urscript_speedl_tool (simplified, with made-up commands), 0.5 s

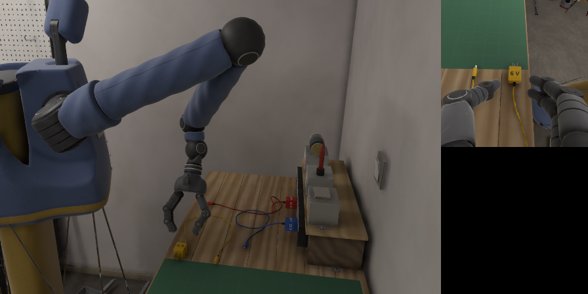R -113 685 1123, -13 83 -55, -97 -1 22, 55, tips 0 -39 177, 15 38 178, -15 38 178. Base. Camera 764, 0 34 94, 100 -1 0

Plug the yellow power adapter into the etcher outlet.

speedl(in_tool([0.001, -0.001, 0.048, 0.02, 0.01, -0.02]), a=5)
rq_move(186)
set_thumb([0.000, 0.013, -0.002])
set_index([0.000, -0.009, -0.001])
set_middle([0.000, -0.010, -0.001])
set_base([0.000, 0.000, 0.000])
